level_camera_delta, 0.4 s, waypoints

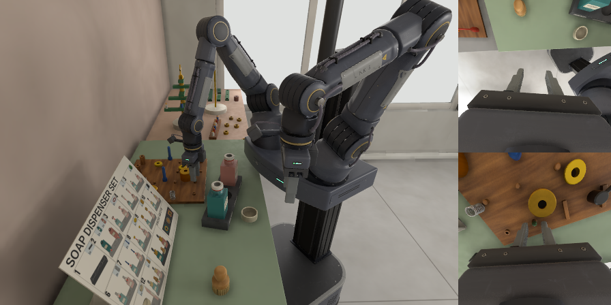R -133 625 894, 0 100 0, 27 0 96, 27. L 136 391 503, 0 100 0, 11 0 99, 46. Base. Camera 672, 0 50 86, 100 0 0

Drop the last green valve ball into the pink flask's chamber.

R500513500500500500500 L500500500
